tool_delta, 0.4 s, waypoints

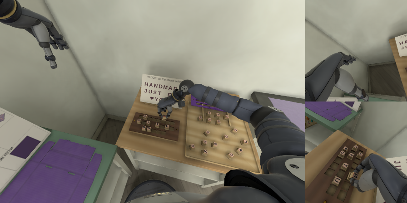R 69 583 376, 5 97 -22, -97 10 21, 5, tips 15 32 124, 16 60 125, 7 45 63, -10 43 56, -22 42 51. L -300 191 356, 0 100 0, 21 0 -98, 96, tips 15 12 123, 21 -106 124, 4 -106 125, -13 -107 122, -28 -104 102. Base. Camera 665, 0 77 64, 100 0 0

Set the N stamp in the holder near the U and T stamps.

R493506521501502503495t502515495i503486494m500500500r500501500l501499500 L501501499 B500500500
